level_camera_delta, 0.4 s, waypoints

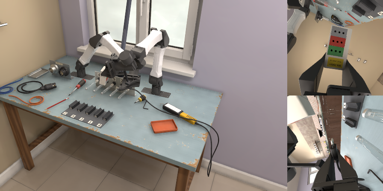R -101 717 1223, -13 29 -95, -2 96 29, 14. L -200 611 1215, -93 18 31, -28 18 -94, 50. Camera 853, 2 53 85, 100 -3 0

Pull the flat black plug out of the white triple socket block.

R499498499500508500490 L500499497501493498490
